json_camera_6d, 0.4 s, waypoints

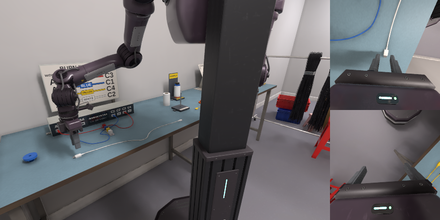R 514 -61 1054, 1 93 37, -97 -8 21, 110. L -380 144 693, 0 93 37, 71 26 -65, 29. Base. Camera 1230, -1 -93 -37
{"right": {"position": [0.514, -0.061, 1.054], "rotation": [-0.229, 0.357, -0.906, -0.973, -0.078, 0.215], "gripper": 0.110}, "left": {"position": [-0.380, 0.144, 0.693], "rotation": [0.702, -0.266, 0.661, 0.712, 0.256, -0.654], "gripper": 0.029}, "base": [0.000, 0.000, 0.000]}

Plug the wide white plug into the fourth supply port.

{"right": {"position": [0.514, -0.061, 1.054], "rotation": [-0.229, 0.357, -0.906, -0.974, -0.078, 0.215], "gripper": 0.110}, "left": {"position": [-0.377, 0.192, 0.708], "rotation": [0.753, -0.246, 0.611, 0.658, 0.272, -0.702], "gripper": 0.029}, "base": [0.000, 0.000, 0.000]}
